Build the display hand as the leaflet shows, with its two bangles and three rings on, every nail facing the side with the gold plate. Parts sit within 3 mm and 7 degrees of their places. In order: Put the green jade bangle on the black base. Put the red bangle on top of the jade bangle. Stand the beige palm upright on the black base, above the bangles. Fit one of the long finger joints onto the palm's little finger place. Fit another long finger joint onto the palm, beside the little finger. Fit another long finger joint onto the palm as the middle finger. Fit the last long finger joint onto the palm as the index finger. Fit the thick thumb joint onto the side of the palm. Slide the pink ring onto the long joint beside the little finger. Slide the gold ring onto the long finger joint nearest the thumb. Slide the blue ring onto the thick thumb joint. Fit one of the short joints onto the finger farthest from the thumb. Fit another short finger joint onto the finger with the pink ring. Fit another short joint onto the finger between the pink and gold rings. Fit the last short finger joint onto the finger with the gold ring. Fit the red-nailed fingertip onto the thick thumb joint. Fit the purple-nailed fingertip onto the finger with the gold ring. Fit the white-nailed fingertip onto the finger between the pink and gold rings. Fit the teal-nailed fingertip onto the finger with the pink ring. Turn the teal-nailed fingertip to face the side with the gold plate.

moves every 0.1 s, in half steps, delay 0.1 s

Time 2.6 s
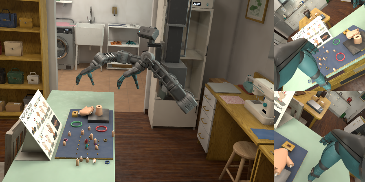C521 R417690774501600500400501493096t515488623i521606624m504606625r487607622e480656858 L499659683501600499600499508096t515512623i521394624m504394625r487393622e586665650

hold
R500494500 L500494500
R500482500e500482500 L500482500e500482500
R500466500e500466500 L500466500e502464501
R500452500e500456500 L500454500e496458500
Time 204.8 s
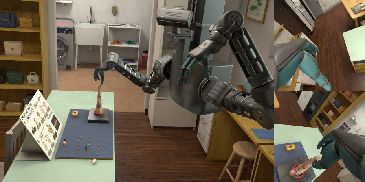C521 R448667731495599516432485572046t515509627i521588628m505551608r490540566e536673739 L559579499501600500589500545096t515512623i521394624m504394625r487393622e630603492

Rt500479496i494518495m501493471
Rm501499482
hold
hold
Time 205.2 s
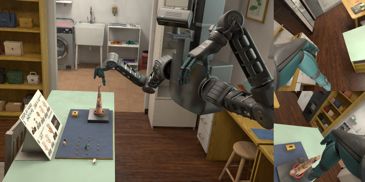C521 R448667731495599516432485572069t515488623i515601625m506544576r490540566e536673739 L559579499501600500589499545096t515512623i521394624m504394625r487393622e630603492

Rm500500498
Rm500500499
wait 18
R501488484503498499500t500508502i500496501
R501480465504494498500t500518502i500489501
R500496436507492497500i500491500
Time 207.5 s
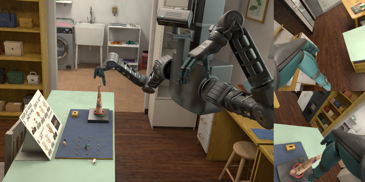C521 R448666729495598517431484571063t515492624i515597626m506544574r490540566e534671739 L559579499501600500589499545096t515512623i521394624m504394625r487393622e630603492

R500524410509490494500t500511500i500494499e469464518
R497550396511488493500t500510500i500493499e461448528
R496568398511486493500t500511500i500491500e452448519
R494578401511484493500t500510500i500490500e445466501
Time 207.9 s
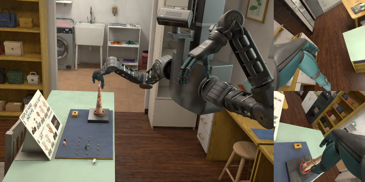C521 R448674707498597526424482562037t515512625i515584626m506544574r490540566e525662743 L559579499501600500589499545096t515512623i521394624m504394625r487393622e630603492

R493582406510484492500t500509500i500489500e439478485
R491582409510486492500t500509500i500489500e436492471
R492580412511486490500t501502499i501496499e434502458
R494578413513484491500t501503500i500496500e435502454
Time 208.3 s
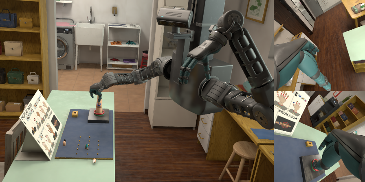C521 R447692688501594535417481552021t515522625i515572626m506544574r490540566e512660737 L559579499501600500589499545096t515512623i521394624m504394625r487393622e630603492

R496576417513484491500t500502499i500495499e438502449
R498570418510484492500t500502500i500497500e438498444
R500564417510484492500t500504499i500496499e438492442
R503558421513484491500t500499500i500501500e441492436
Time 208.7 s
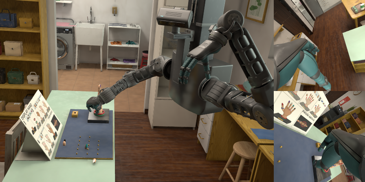C521 R446705672501590543411482542018t515524624i516569625m506544574r490540566e498660725 L559579499501600500589499545096t515512623i521394624m504394625r487393622e630603492

R507550422513482491500t500503499i500496499m500500499r500500499e440486431
R511544419513482491500t500499501i500502501m500500501r501500500e441482425
R510538417514482490500m500500501r500500501e444482413
R517534402516480489500r500500501e445476396
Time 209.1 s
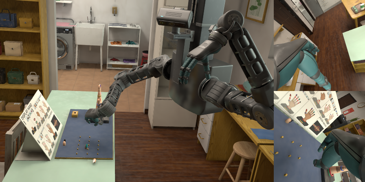C521 R447715656501585552406483529016t515525624i516569625m506543574r490540566e485657708 L559579499501600500589499545096t515512623i521394624m504394625r487393622e630603492

R522530391517478487500e451476379
R526524384519478488500e465480369
R530522382519478488500e483492366
R533524381517478487500e502508369
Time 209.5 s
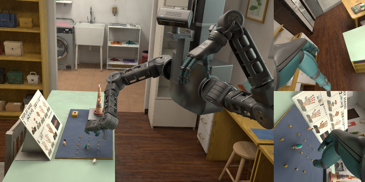C521 R452721632498577564401489511018t515524625i516570626m506544575r490540566e478653680 L559579499501600500589499545096t515512623i521394624m504394625r487393622e630603492

R531534384516480489500e520520378
R524550399514482490500e535528389
R518558419510486492500e541528405
R512554451508490495500
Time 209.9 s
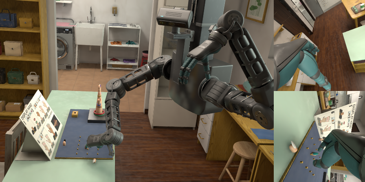C521 R458729609495569572400496496018t515524625i516570626m506544575r490540566e485658656 L559579499501600500589499545096t515512623i521394624m504394625r487393622e630603492

R505542477504494498500
R502524494
R498506499
hold
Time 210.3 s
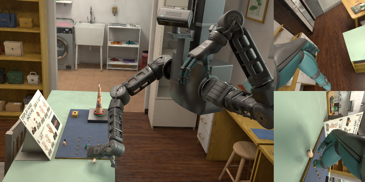C521 R459737605493567574400498493018t515524625i516570626m506544575r490540566e488661651 L559579499501600500589499545096t515512623i521394624m504394625r487393622e630603492

hold
R500518500
R499534497499502502500
R501534498
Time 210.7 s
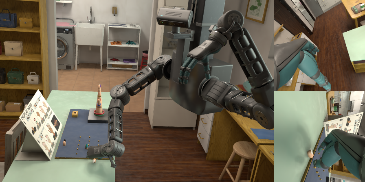C521 R459739604493567574400498493018t515524625i516570626m506544575r490540566e490662650 L559579499501600500589500545096t515512623i521394624m504394625r487393622e630603492

R500522500
R497512501
hold
hold
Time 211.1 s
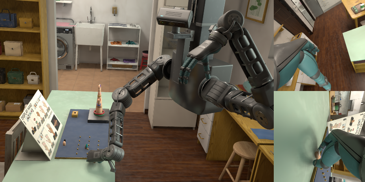C521 R459743604494567574400497494018t515524625i516570626m506544575r490540566e492664648 L559579499501600500589499545096t515512623i521394624m504394625r487393622e630603492

R500500500
Rt500507500i500494500
hold
Rt500506500i500493500
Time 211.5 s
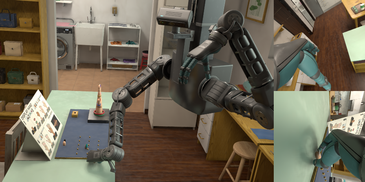C521 R459743604493567574400497494011t515529625i516566626m506544575r490540566e492664648 L559579499501600500589500545096t515512623i521394624m504394625r487393622e630603492

Rt500505500i500494500
Rt500505499i500494499m500500499r500500499
Rt500503499i500497499
Rt500505498i501494498
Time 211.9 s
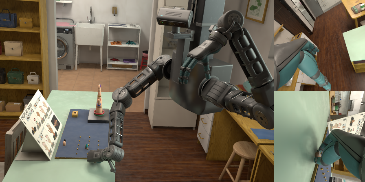C521 R459743604493567574400497494005t515532625i515561626m506544574r490540566e492664648 L559579499501600500589500545096t515512623i521394624m504394625r487393622e630603492

Rt500509497i501490497m500500497r500500497
R500498500t501511497i502488497
R500486500t501512497m500500497r500500497
R501472503496500502500i502489496m500500497r500500497
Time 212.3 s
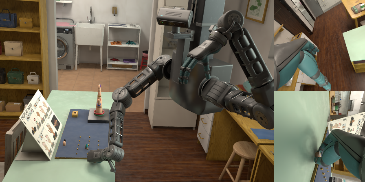C521 R459741604493568573400497494004t515533624i516560626m506544571r490541562e491663649 L559579499501600500589499545096t515512623i521394624m504394625r487393622e630603492

R506462516477504507500t501510497i501490496m500500497
R515458533456510510500t501508498i501492498m500500497r500500497e451480599
R518464547446512511500t501507498i501493498m500500497
R519474548444512510500t501508498m500500497r500501497
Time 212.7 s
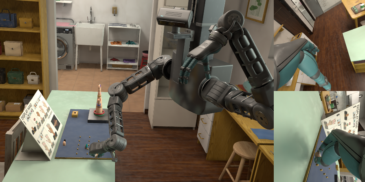C521 R461734609492584553401490501005t515533624i516560626m506544567r490541559e483660667 L559579499500600500589500545096t515512623i521394624m504394625r487393622e630603492

R523484546444512510500t501507498i501493498m500500497
R524488544443512511500t501506498i501494498r500502499
R522492544445512512500m500501500r500501501e508494607
R520494543446512511500m500500501
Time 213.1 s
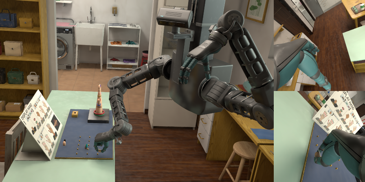C521 R466732617487598515402485515005t515532624i516560626m507544565r490542558e482659692 L559579499501600500589500545096t515512623i521394624m504394625r487393622e630603492

R520496543444512510500t501509498i501492498
R522500544443512511500t501512497i501489497m500500499r500500499
R523502546443512511500r500500498
R523506546443512511500m500501498e537486583
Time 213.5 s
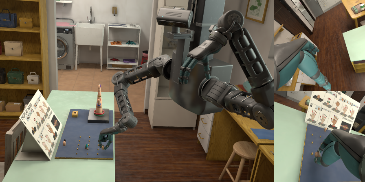C521 R470731625479594475405487529004t515533624i515560626m507545565r490542557e489658714 L559579499501600500589500545096t515512623i521394624m504394625r487393622e630603492

R525510547443512511500t501509498i501491497r500501499
R523516546445512512500t501507498i501492497
R520526539453512511500t501506498i501494498m500499501r500500501
R514530526462508507500t501505499i501495499m500499502r500499502
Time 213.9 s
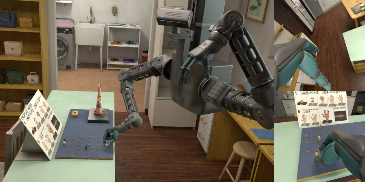C521 R474734634468576443409493542005t515532624i516560625m507545564r490543556e497656727 L559579499501600500589499545096t515512623i521394624m504394625r487393622e630603492

R505518510479504503500t501507498i501494498
Rt501509498i501491498
Rt501508498i501492498m500500499r500500499
R500500500
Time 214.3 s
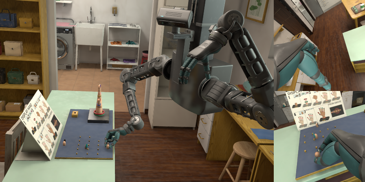C521 R475736635466570437410496544005t515533624i515560626m507544565r490542558e499657728 L559579499501600500589500545096t515512623i521394624m504394625r487393622e630603492

R500502500t501506499i501494498
R499508502498500499500t501504499i501495498m500500501r500500501e510506504
R499514502498500496500t501504499i501496499m500500503r500499502e513510506
R502516501i500497499m500500504r500499503e511510502
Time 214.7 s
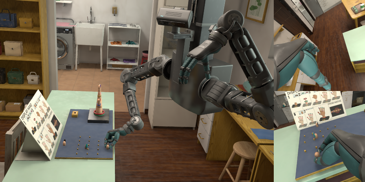C521 R475739635468570437410498544005t516532625i516561626m507544566r490542559e500658729 L559579499501600500589499545096t515512623i521394624m504394625r487393622e630603492

R500514500t500506498i500495498e507510500
Ri501494498m500500501
Rt500507498i501492498m500500499
Rt501511497i502489497m500500498r500501498
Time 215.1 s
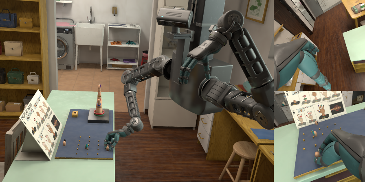C521 R475740635468570437410498544005t515533624i516560625m507544568r490541560e501660729 L559579499501600500589499545096t515512623i521394624m504394625r487393622e630603492

Rt501512497i502488497m500500497
Rt501509498i501491498
Rt500503499i500497499m500500501r500499501
R500498500t500499500i500501500r500499502e508504503
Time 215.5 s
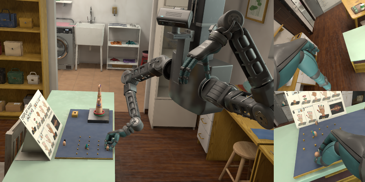C521 R475740635468570437410498544005t515533624i516560626m507544566r490542559e501660729 L559579499501600500589500545096t515512623i521394624m504394625r487393622e630603492

Rt500497500i500503500e510504506
R500496500t500495500i499505500
R498488499t500491500i499509499m500499503r500499503
R498478499t500494500i500507500m499499505r500499504
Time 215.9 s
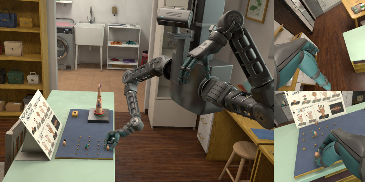C521 R475738635468570437410498544013t515527625i515566626m507544568r490541561e502660730 L559579499501600500589500545096t515512623i521394624m504394625r487393622e630603492

R500460500t500497500i500504500m499500505r500499504
R499448502m500500502r500500503
R499450502i500499500m500500502
R500460500m500500502
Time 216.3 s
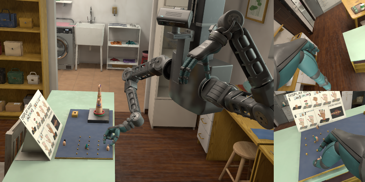C521 R475729635468570437410498544018t515524625i515570626m506543572r490540565e502655733 L559579499501600500589500545096t515512623i521394624m504394625r487393622e630603492

R500478500
hold
R500500500
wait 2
Rt500497501i500505501m500500505
Rt500486502i500517502m499505522
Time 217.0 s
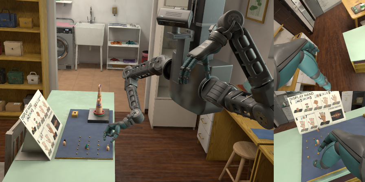C521 R475726635468570437410498544019t515523625i515571626m506543575r490540566e502654734 L559579499501600500589499545096t515512623i521394624m504394625r487393622e630603492

Rt500475501i504527501m498527543
Rt500473498i507525498m498553543
Rt500479496i506518496m501550525
Rt500488497i505510497m502535506
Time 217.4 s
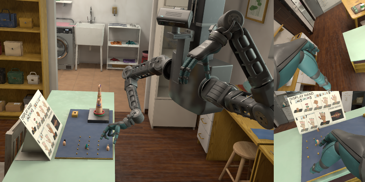C521 R475726635468570437410498544079t515496625i521599626m504582624r490540566e502654734 L559579499501600500589500545096t515512623i521394624m504394625r487393622e630603492

Rm502516500
hold
hold
hold
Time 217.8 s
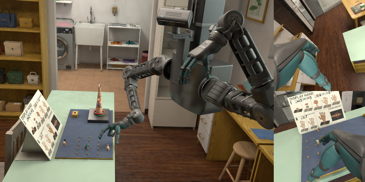C521 R475726635468570437410498544096t515488623i524606624m506606626r490540566e502654734 L559579499501600500589499545096t515512623i521394624m504394625r487393622e630603492

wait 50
R500496500505488503500t500515502i500484502m500489500
R498494499513476506500t500517502i500483502m500488500
R497492501517472506500i500486501m500489500
R497492498518470505500t500509500i500489500m500489500
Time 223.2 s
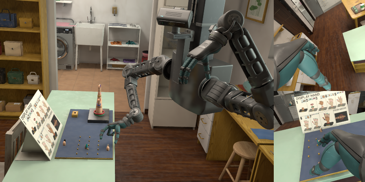C521 R475725635475575439404491528071t515504625i524588626m506593626r490540566e502650736 L559579499501600500589500545096t515512623i521394624m504394625r487393622e630603492

R498494496520468506500t500509500i500490500m500489500
R498496496519468507500t500511500i500489500m500488500
R499500497517468506500t500509500i500488500m500488500
R499502497517468506500t500508500i500494500m500488500
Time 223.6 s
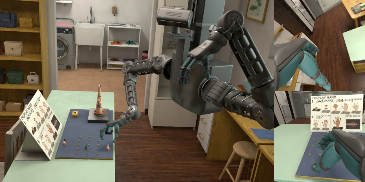C521 R475725635486582445401484502044t515516625i524573626m506577626r490540566e502645739 L559579499501600500589499545096t515512623i521394624m504394625r487393622e630603492

R499502497519468507500t500509499i500494499m500494499
R499502497519470507500t500504499m500494499
R497502498518470505500t500504500m500497500
R498502496518468505500t500502500i499499500m500498500
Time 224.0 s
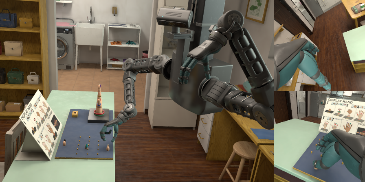C521 R475726635492588454404481480033t515522624i524570625m506570625r490540566e502642740 L559579499501600500589499545096t515512623i521394624m504394625r487393622e630603492

R497502498519468507500m500499500
R498502499519468507500t500504499i500498500m500498499
R499502497519468507500t500501500i501500500m500499500
R500502496517470506500t500499500i500501500
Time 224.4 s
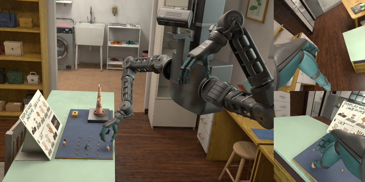C521 R475726634497594465413481455028t515526624i524568625m506569625r490540566e501639740 L559579499501600500589499545096t515512623i521394624m504394625r487393622e630603492

R500504496518470505500
R499504497520468506500m500501500e485486493
R499502497519468507500
R499502497519468507500
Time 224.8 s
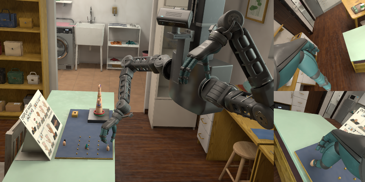C521 R475727634499598480429485431031t515524624i523570625m506570625r490540566e499637739 L559579499501600500589499545096t515512623i521394624m504394625r487393622e630603492

R501506498520468506500
R499506497518468505500
R499504497517472506500
R501504498515476507500
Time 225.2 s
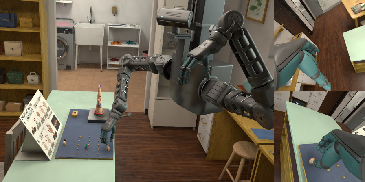C521 R475728634498600492444492417031t515524624i523570625m506570625r490540566e495635736 L559579499501600500589500545096t515512623i521394624m504394625r487393622e630603492

R501504498508486503500
R500500500503496499500
hold
hold
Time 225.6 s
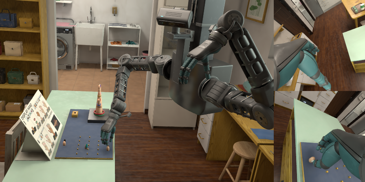C521 R475728634497600495449494414031t515524624i523570625m506570625r490540566e494635735 L559579499501600500589499545096t515512623i521394624m504394625r487393622e630603492

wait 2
Re512514507
Re520524510
R502502501e520524510
Re518522509
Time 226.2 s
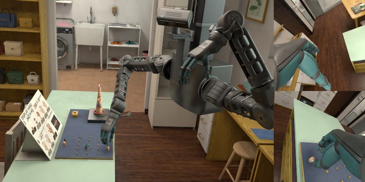C521 R475728634497600495449494414031t515524624i523570625m506570625r490540566e497638737 L559579499501600500589500545096t515512623i521394624m504394625r487393622e630603492

Re516520508
Re517520506
Re519522507
Re519522507
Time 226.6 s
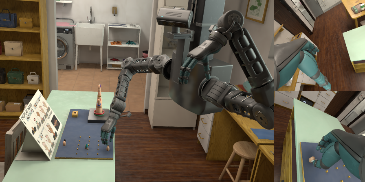C521 R475728634497600495449494414031t515524624i523570625m506570625r490540566e501643739 L559579499501600500589500545096t515512623i521394624m504394625r487393622e630603492

Re520524506
Re522524507
Re523526505
Re524528503
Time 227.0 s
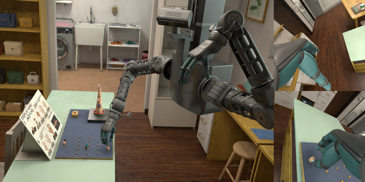C521 R475728634497600495449494414031t515524624i523570625m506570625r490540566e506648740 L559579499501600500589500545096t515512623i521394624m504394625r487393622e630603492

Re527530503
Re529532502
R501500498e532534501
Re536540499
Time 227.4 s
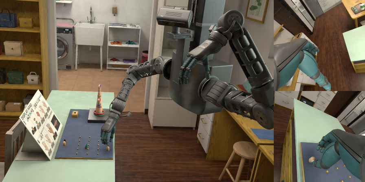C521 R475728634497600495449494414031t515524624i523570625m506570625r490540566e512655741 L559579499501600500589500545096t515512623i521394624m504394625r487393622e630603492

Re539542499
Re544544495
Re549546491
R498500499e552550485
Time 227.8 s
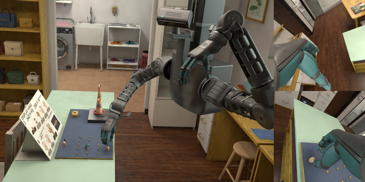C521 R475728634497600495449494414031t515524624i523570625m506570625r490540566e521664740 L559579499501600500589500545096t515512623i521394624m504394625r487393622e630603492

Re555554480
Re558556475
Re563556469
R500498500e565556461
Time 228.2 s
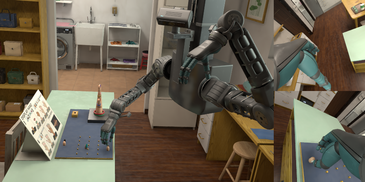C521 R475729634497600495449494414031t515524624i523570625m506570625r490540566e534676735 L559579499501600500589499545096t515512623i521394624m504394625r487393622e630603492

Re565554454
R500500500e552542459
Re526520478
hold
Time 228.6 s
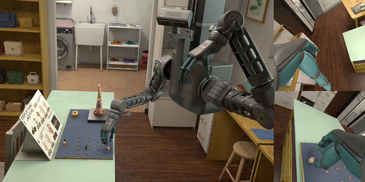C521 R475729634497600495449494414031t515524624i523570625m506570625r490540566e544684727 L559579499501600500589500545096t515512623i521394624m504394625r487393622e630603492

hold
hold
R500502500
R500514500
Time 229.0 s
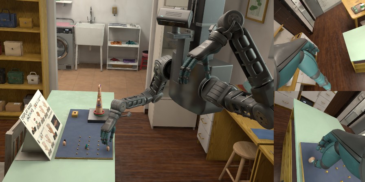C521 R475729634497600495449494414031t515524624i523570625m506570625r490540566e544684727 L559579499501600500589499545096t515512623i521394624m504394625r487393622e630603492

R503528499
R503538499
R500540500
R500530500
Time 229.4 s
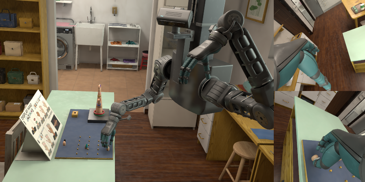C521 R475736634497600495449495414031t515524624i523570625m506570625r490540566e545685726 L559579499501600500589499545096t515512623i521394624m504394625r487393622e630603492

R500520500
R500512500
hold
hold
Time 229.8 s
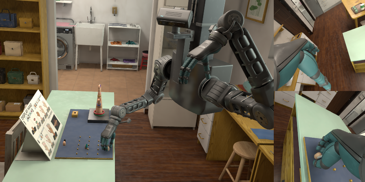C521 R475739634497600495449494414031t515524624i523570625m506570625r490540566e546685726 L559579499501600500589500545096t515512623i521394624m504394625r487393622e630603492

Rt500505500i500495500m500495500
Rt500501500i500499500m500499500
Rt500506499i500498500m500498500r500500499
Rt500504500i500496500m500496500r500500501
Ri500496500r500500501
